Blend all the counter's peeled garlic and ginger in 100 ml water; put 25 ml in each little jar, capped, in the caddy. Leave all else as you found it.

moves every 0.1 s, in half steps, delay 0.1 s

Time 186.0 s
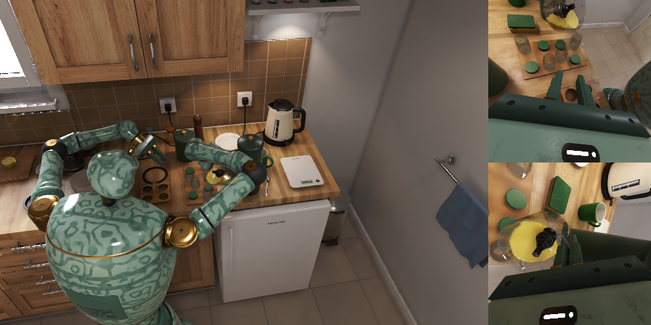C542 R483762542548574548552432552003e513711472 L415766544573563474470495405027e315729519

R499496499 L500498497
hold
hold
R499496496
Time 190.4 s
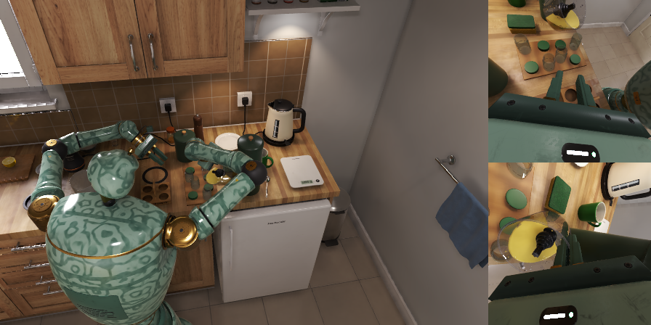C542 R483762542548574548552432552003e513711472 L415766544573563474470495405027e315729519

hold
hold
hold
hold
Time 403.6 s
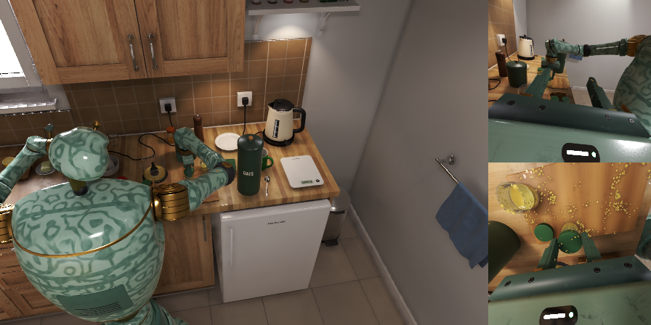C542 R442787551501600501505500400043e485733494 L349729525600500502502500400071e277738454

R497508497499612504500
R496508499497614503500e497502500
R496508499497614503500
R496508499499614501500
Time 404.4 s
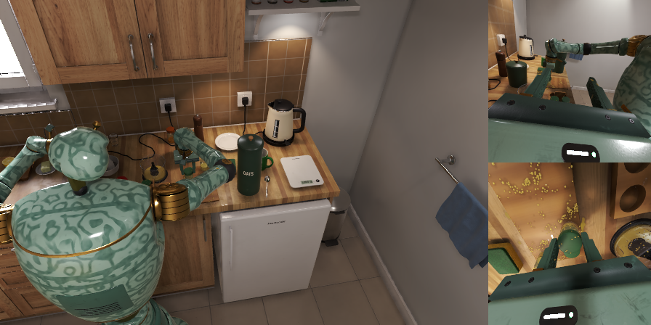C542 R441788551501600501400501498043e486730495 L349729525600500502502500400071e277738454

R499508499499614504500
R499508499499614504500
R499510499497612503500
R500510500497612503500
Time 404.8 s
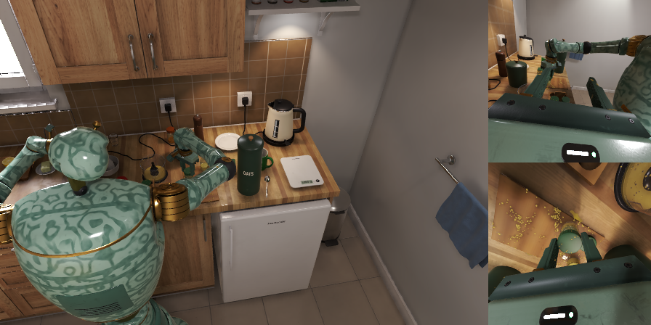C542 R441788551500600501429500571043e486728495 L349729525600500502502500400071e277738454

R501502499497606503500
R500464497499558501500
R499422496499502501500
R494414494500446500500
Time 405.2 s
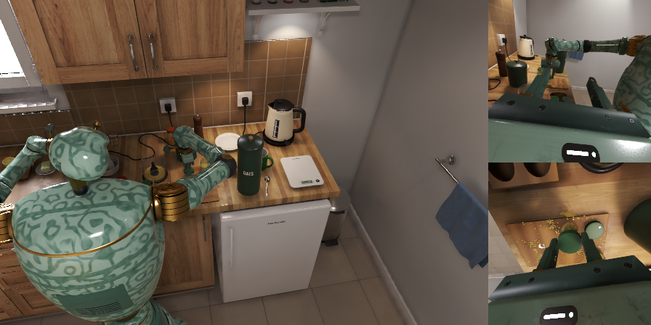C542 R441781551500600500464500593043e487723496 L349729525600500502502500400071e277738454

R492434491501412499500
R487454487500396497500
R483456486499390499500
R480460483499390499500
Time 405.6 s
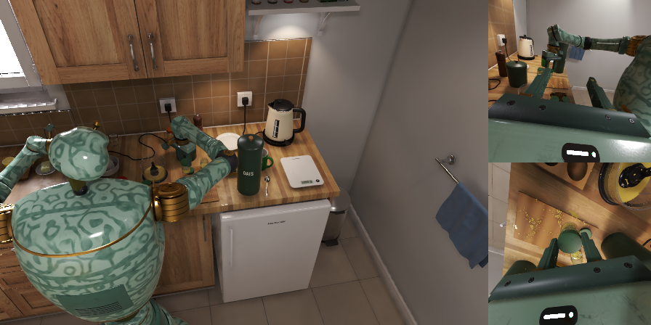C542 R438769549500600500413500549043e487720497 L349729525600500502502500400071e277738454

R479460481500392500500
R478462480501392499500e494502503
R478462480501392499500e489506505
R478462480500390500500e487506507
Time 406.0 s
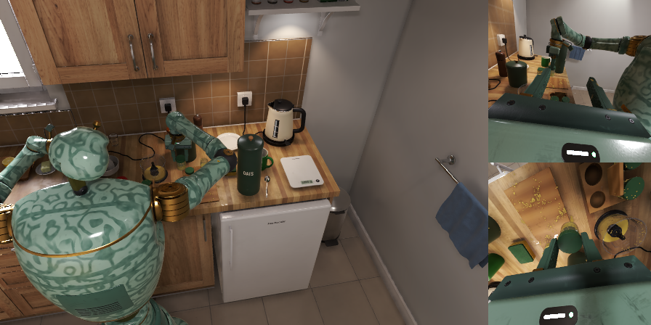C542 R434761545500600500404500473043e486720497 L349729525600500502502500400071e277738454

R479462481499392499500e487500507 L508498500
R479462481501392499500e486498508 L549500505
R478462480501392499500e486498508 L593500510
R478462480500392500500e489486508 L620500515
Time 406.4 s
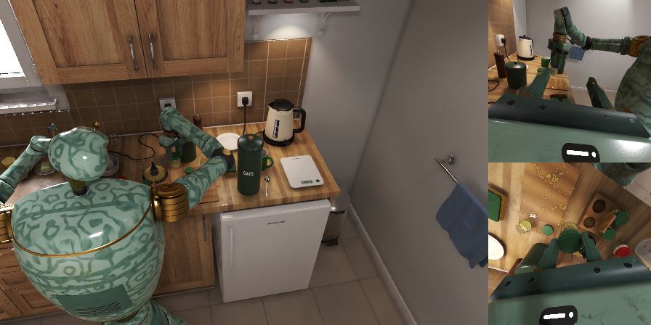C542 R429754541500600500451500413043e484720499 L358730526600500502502500400071e281740458

R479462481500392500500e493472510 L624498516
R479460481501390499500e493468510 L624504513500500500500
R478464480501392499500e494466508 L617516512
R478462480500392500500e494460508 L613536513
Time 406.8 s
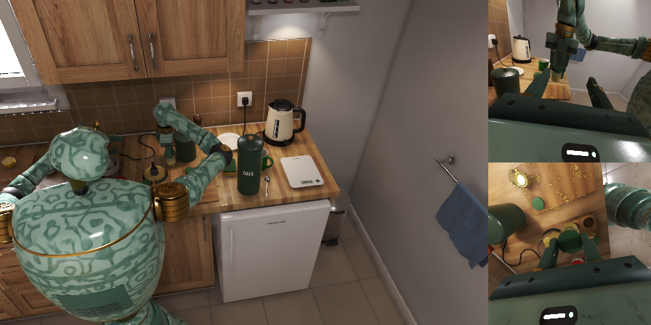C542 R424746538500600500527500404043e482714501 L383731529600499501501500400071e295742466

R478460480500390500500e496458507 L607556513
R478462480500392500500e494464506 L599572513
R479464481501400499500e491466506 L586574511
R485476487501434499500e493478504 L555552505
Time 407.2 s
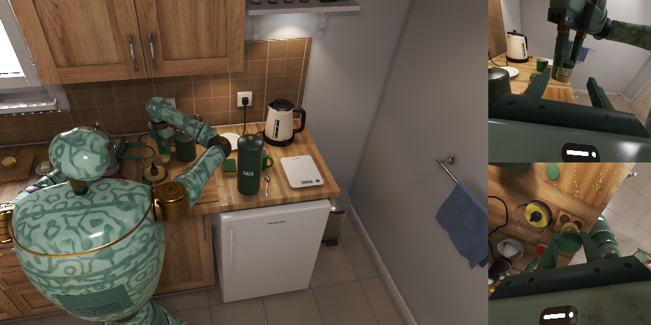C542 R420738534500600500586500449043e481706502 L404744532600499501501500400071e311747470

R494490494500474500500 L521522502
hold
hold
L499498499
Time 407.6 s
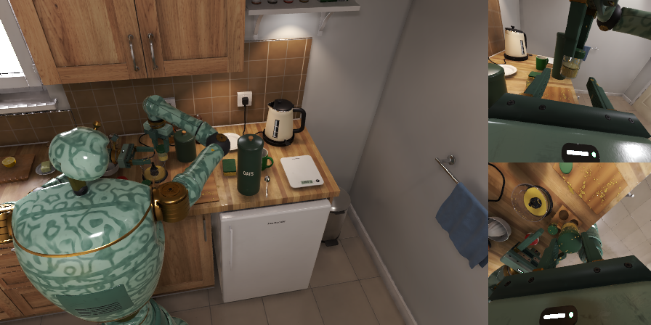C542 R419737533500600500591500459043e480705502 L406747532600499502502500400071e314748470

hold
hold
hold
L530500499
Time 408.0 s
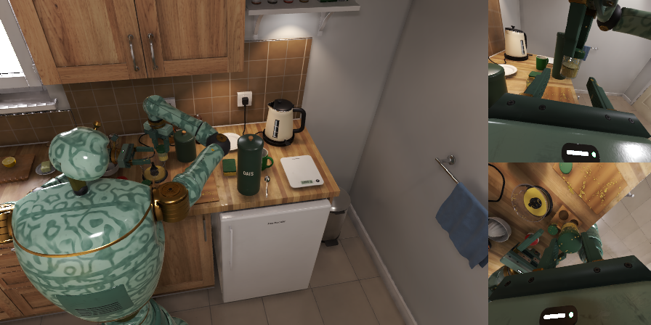C542 R419737533500600500591500459043e480705502 L406747532600500502502500400071e314748470

L557500498
L569500497
L561500497
L550500497
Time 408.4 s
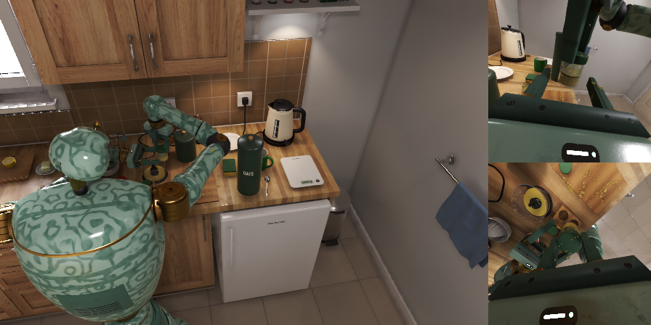C542 R419737533500600500591500459043e480705502 L419747532600499502502500400071e323747472

L537500498
L521500499
hold
hold
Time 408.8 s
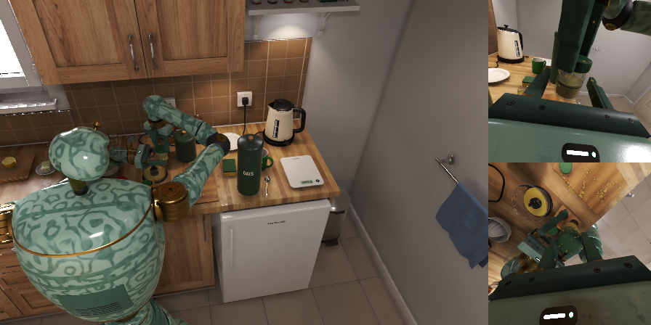C542 R419737533500600500591500459043e480705502 L424747532600499502502500400071e327747473

hold
L499500499
hold
hold
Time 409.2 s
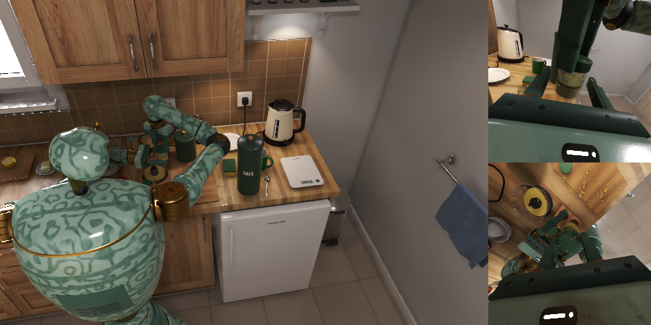C542 R419737533500600500591500459043e480705502 L424747532600500502502500400071e327747473

hold
hold
hold
L501498499499500501460
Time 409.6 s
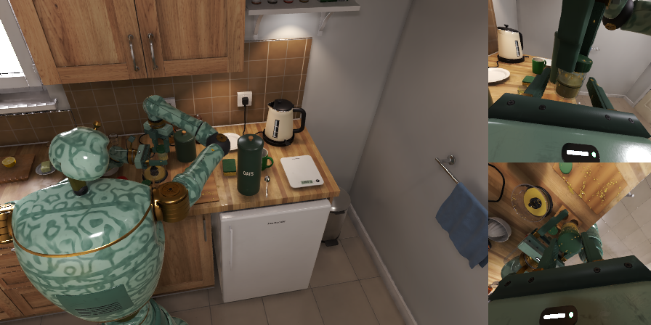C542 R419737533500600500591500459043e480705502 L424747532600499502502500400071e327747473

L501498499499500501460
L499498499500500500460
L499500499
hold
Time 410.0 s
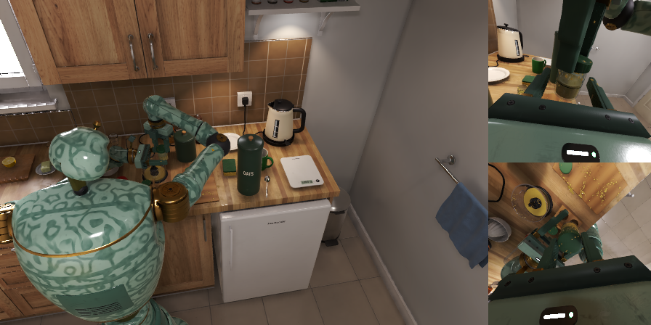C542 R419737533500600500591500459043e480705502 L424747532600500502502500400060e326747473

L501500499500500500460
L500498497500500500490
L500498497500500500490
L500498497500500500490
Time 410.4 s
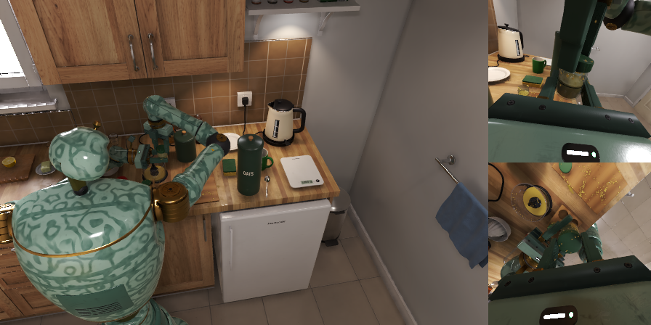C542 R419737533500600499591500459043e480705502 L424747532600500502502500400041e326747473

hold
R500498500501504499500
R500498500501538499500
R500500500501580501500
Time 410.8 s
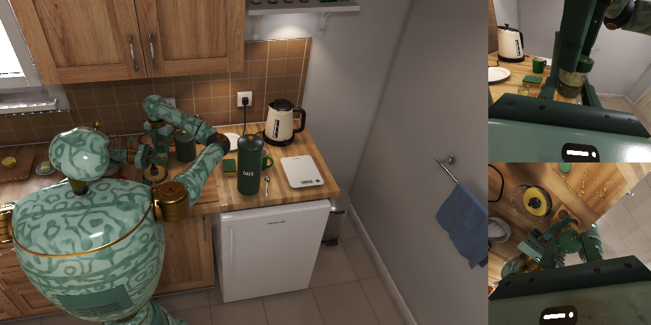C542 R419737533500600499587499450043e480704502 L424747532600500502502500400041e326747473

R501498499501604501500
R501498499500610500500
R499498499500608500500
R497500500500608500500
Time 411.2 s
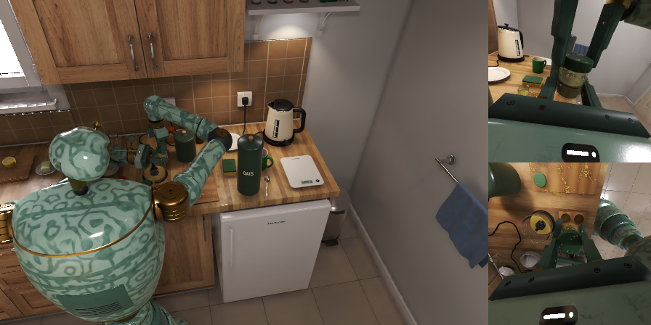C542 R419737533500600499529499404043e482697501 L424747532600500502502499400041e326747473

R497500500500608500500e501474496
R499498499501610501500
R499498499501608501500
R497500500501608501500
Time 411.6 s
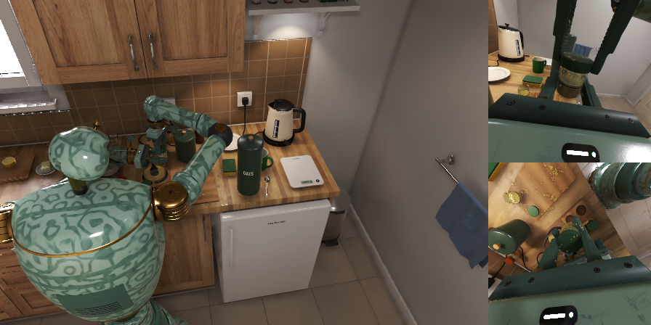C542 R419738533500600500454500411043e483691500 L423747532600500502502499400041e326747473

R496500501500610500500
R496498501500610503500
R499498501501608501500
R499498501501608501500
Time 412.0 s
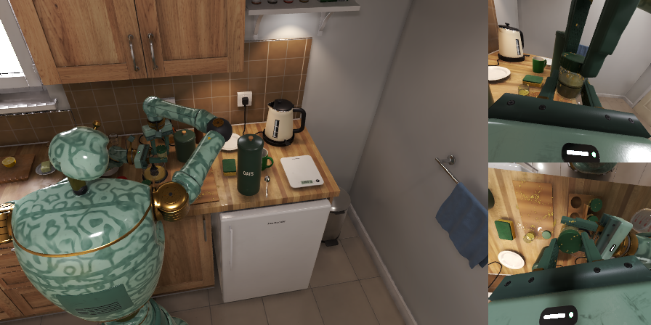C542 R419738533500600499405500470043e482684499 L423747533600500502502499400041e326747473

R499500501501608501500
R497500503501610501500
R499498504501612501500 L504496496503500500500
R501498504501606501500
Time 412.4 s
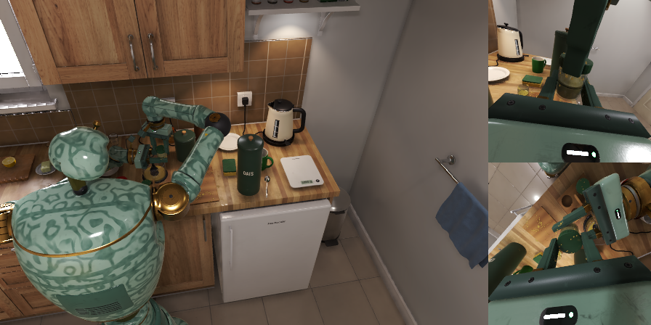C542 R418738533500600499411501545043e480677497 L424747532600500501501500400041e327746473

R503500503503572500500
hold
hold
R500500503501504499500
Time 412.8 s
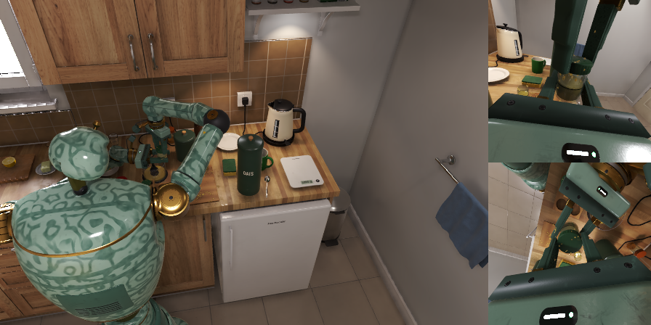C542 R418738533499600499429500570043e480675496 L424747532600500502502500400041e327746473

L497498497
hold
hold
hold
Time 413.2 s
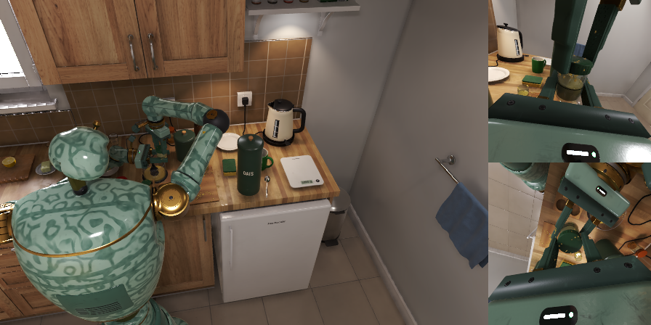C542 R418738533499600499430500571043e480675496 L424747532600500502502500400040e327746473

hold
hold
hold
hold
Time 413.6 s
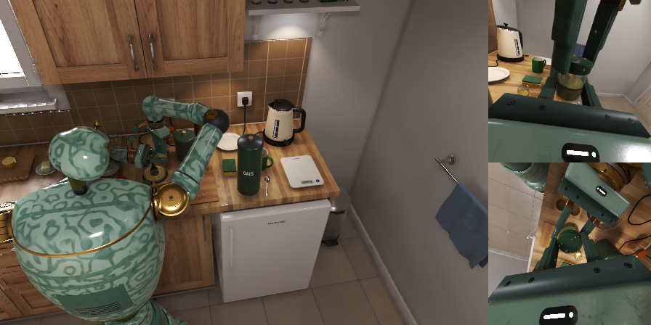C542 R418738533499600499430500571043e480675496 L424747532600500502502500400040e327746473

hold
hold
L500498497501500499530
hold
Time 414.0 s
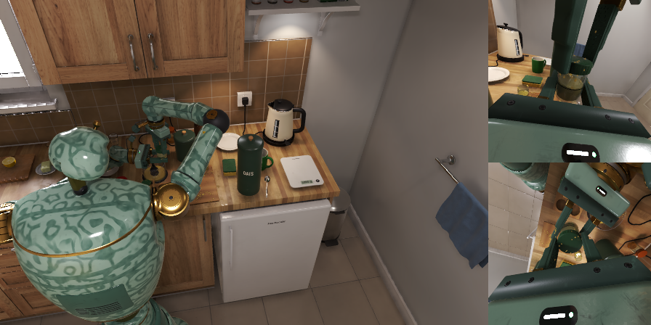C542 R418738533499600499430500571043e480675496 L424747532600500501501500400040e327746473

hold
hold
hold
hold
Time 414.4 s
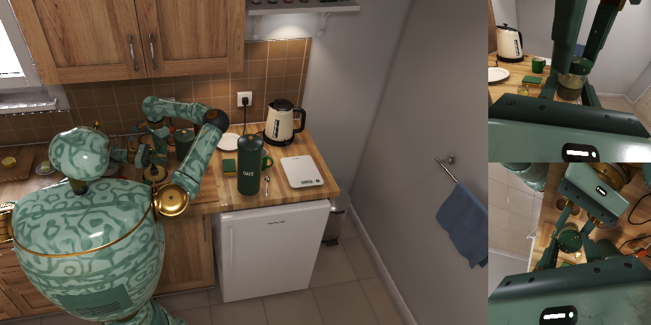C542 R418738533500600499430500571043e480674496 L424747532600500501501500400069e327746473

R501498499
hold
hold
hold
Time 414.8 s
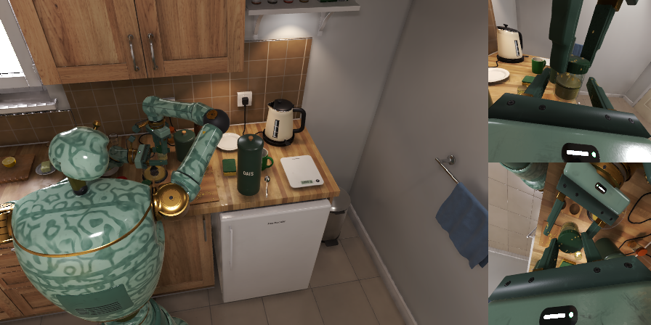C542 R419738533500600500430500571043e480674496 L424747532600500502502500400070e327747473

L494500500
L459498498
R499500499500494500500 L419494497
R496514501501464501500 L397478497e420508483
